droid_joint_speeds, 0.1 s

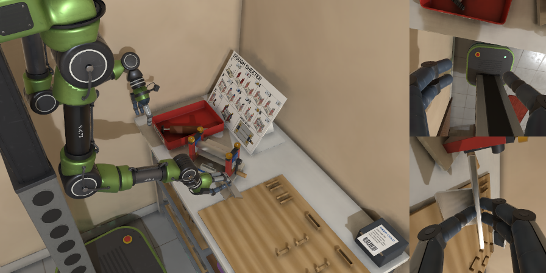R joints 6 -19 93 -1 -52 2, 470 -265 103, 87 -11 -48, 48 -6 88, 2, tips 0 -9 144, 12 9 147, -12 9 146. L joints 1 -17 116 41 -97 94, 352 156 193, 0 0 -100, 0 -100 0, 69, tips 0 44 145, 12 -43 146, -12 -42 146. Torso joints 830. Base. Camera -94 -996 1223, 39 61 -69, 84 -55 0

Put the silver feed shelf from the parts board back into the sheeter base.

[-0.26, -0.19, -0.14, 0.28, 0.80, -0.41, 1.00, 0.000, 0.000, 0.000, 0.000, 0.000, 0.000, 0.000, 0.000, 0.000, 0.00, 0.00, 0.00, 0.00, 0.00, 0.00, 0.45, 0.000, 0.000, 0.000, 0.000, 0.000, 0.000, 0.000, 0.000, 0.000, 0.000, 0.000, 0.000, 0.00]
